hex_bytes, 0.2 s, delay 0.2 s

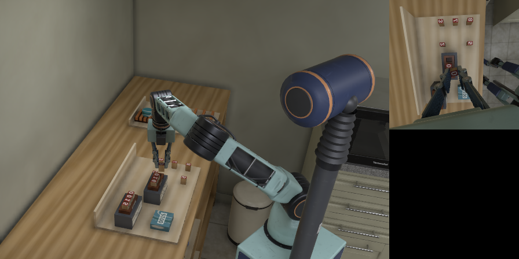R -58 920 1226, 2 99 12, 100 -2 2, 21. Camera 1091, 4 53 85, 100 -7 0

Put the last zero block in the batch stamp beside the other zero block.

8317D58DC7EE7F8884EBB
